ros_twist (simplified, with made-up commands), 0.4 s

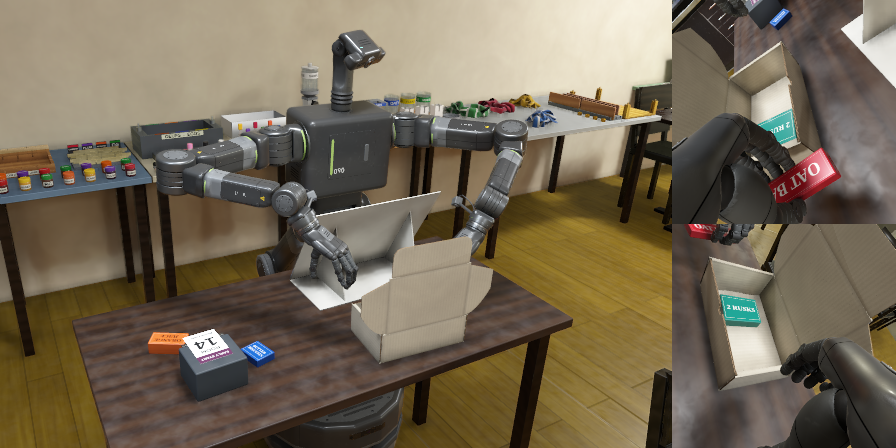R 425 -247 169, 0 0 -100, 73 68 0, 76, tips 15 1 124, 21 92 125, 4 92 125, -13 93 122, -27 90 109. L 462 104 107, 0 0 -100, -16 99 0, 27, tips 15 -23 125, 21 -64 126, 4 -65 125, -13 -64 122, -28 -60 109. Base. Camera 1576 -886 885, -80 45 -40, 48 88 3

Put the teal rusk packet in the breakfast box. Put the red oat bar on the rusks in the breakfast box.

right_twist: {linear: {x: -0.072, y: -0.218, z: -0.018}, angular: {x: 0.01, y: -0.01, z: -0.72}}
right_gripper: {position: 0.076}
right_thumb: {thumb_x: 0.000, thumb_y: 0.000, thumb_z: 0.000}
right_index: {index_x: 0.000, index_y: 0.000, index_z: 0.000}
right_middle: {middle_x: 0.000, middle_y: 0.000, middle_z: 0.000}
right_ring: {ring_x: 0.000, ring_y: 0.000, ring_z: 0.000}
right_little: {little_x: 0.000, little_y: 0.000, little_z: 0.000}
left_twist: {linear: {x: 0.066, y: -0.207, z: 0.028}, angular: {x: 0.01, y: 0.00, z: -0.33}}
left_gripper: {position: 0.012}
left_thumb: {thumb_x: 0.000, thumb_y: 0.000, thumb_z: 0.000}
left_index: {index_x: 0.000, index_y: 0.000, index_z: 0.000}
left_middle: {middle_x: 0.000, middle_y: 0.000, middle_z: 0.000}
left_ring: {ring_x: 0.000, ring_y: 0.000, ring_z: 0.000}
left_little: {little_x: 0.000, little_y: 0.000, little_z: 0.000}
cmd_vel: {linear: {x: 0.000, y: 0.000}, angular: {z: 0.000}}
